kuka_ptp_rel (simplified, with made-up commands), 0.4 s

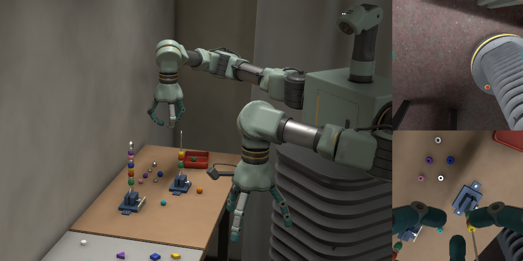R joints 85 87 -69 110 -133 132 19, 348 -501 195, 0 1 -100, -71 70 1, 27, tips 0 -22 133, 19 11 132, -18 10 132. L joints 103 36 -92 101 -117 114 -63, 495 169 202, 0 0 -100, 0 -100 0, 142, tips 0 82 147, 71 -41 147, -71 -41 147. Torso joints 328. Base. Camera 1225 1135 844, -49 -81 -34, -86 51 2

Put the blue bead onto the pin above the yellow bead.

R: PTP_REL {A1 -10.73, A2 0.87, A3 -6.31, A4 -4.60, A5 7.74, A6 -23.84, A7 6.93}
R: GRIP(26.8)
